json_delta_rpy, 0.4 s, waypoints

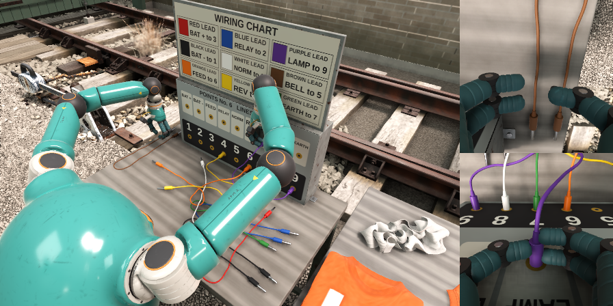R 630 -95 1047, 11 -1 -99, -5 100 -1, 5, tips 0 -12 128, 12 9 130, -12 11 131. L 573 397 904, 0 0 -100, 0 100 0, 22, tips 0 20 129, 12 -19 131, -12 -18 130. Base. Camera -141 -547 1705, 62 48 -62, 62 -79 1

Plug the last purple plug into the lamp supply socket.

{"right": {"position": {"x": -1.1, "y": -0.4, "z": 0.8}, "rotation": {"roll": 0.1, "pitch": 0.4, "yaw": -0.1}, "grip": 0.00, "thumb": {"thumb_x": 0.0, "thumb_y": 22.0, "thumb_z": -16.6}, "index": {"index_x": 0.0, "index_y": -19.9, "index_z": -13.1}, "middle": {"middle_x": 0.0, "middle_y": -21.2, "middle_z": -14.3}}, "left": {"position": {"x": 2.6, "y": 0.4, "z": -1.8}, "rotation": {"roll": 0.0, "pitch": 0.2, "yaw": 0.0}, "thumb": {"thumb_x": 0.0, "thumb_y": -0.1, "thumb_z": 0.0}, "index": {"index_x": 0.0, "index_y": 0.1, "index_z": 0.1}, "middle": {"middle_x": 0.0, "middle_y": -0.5, "middle_z": -0.2}}, "base": {"forward": 0.5, "left": 0.0, "turn_left": 0.0}}
